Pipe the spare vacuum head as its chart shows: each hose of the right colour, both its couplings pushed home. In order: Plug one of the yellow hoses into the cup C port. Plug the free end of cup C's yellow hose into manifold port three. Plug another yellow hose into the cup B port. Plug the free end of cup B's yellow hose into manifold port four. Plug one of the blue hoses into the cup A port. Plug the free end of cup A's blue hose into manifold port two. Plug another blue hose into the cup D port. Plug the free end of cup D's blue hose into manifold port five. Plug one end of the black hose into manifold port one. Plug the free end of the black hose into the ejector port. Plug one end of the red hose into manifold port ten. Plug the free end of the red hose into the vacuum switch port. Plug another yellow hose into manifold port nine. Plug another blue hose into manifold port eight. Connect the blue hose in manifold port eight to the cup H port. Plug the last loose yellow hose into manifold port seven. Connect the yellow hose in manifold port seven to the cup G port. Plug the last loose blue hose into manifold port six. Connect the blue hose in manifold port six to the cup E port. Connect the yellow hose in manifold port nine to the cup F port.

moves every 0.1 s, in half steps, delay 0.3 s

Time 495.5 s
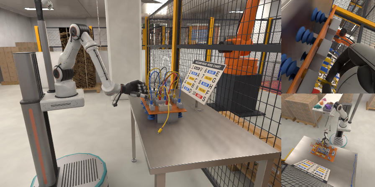C516 R516586537595525482520496598000t526551655i526578657m509564589r486561580l469560573e404478541

R494506500
R499506502
R502508501
R500508500
R500508500500500500500
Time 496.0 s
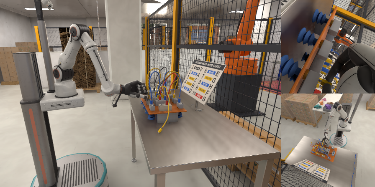C516 R515587537595525482520496598000t526551655i526578657m509564589r486561580l469560573e403479541

hold
hold
hold
hold
hold
R502506501i506477483
